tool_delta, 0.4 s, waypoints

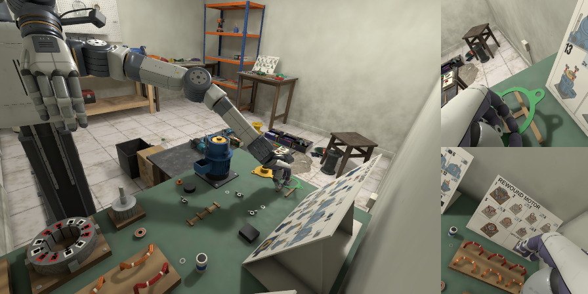R -281 151 388, 1 100 0, 59 0 -81, 96, tips 15 -12 123, 21 106 124, 4 106 125, -13 107 122, -28 104 102. L 285 511 637, 20 96 -20, -75 2 -67, 0, tips 17 -35 106, 19 -52 107, 7 -44 64, -10 -41 57, -21 -41 52. Base. Camera 537, 3 48 88, 100 -6 0

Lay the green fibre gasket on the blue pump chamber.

R500499499500500498500r500500500 L472517412484500553501t501496499i501503498m500498499r499498499l500498499 B500500500
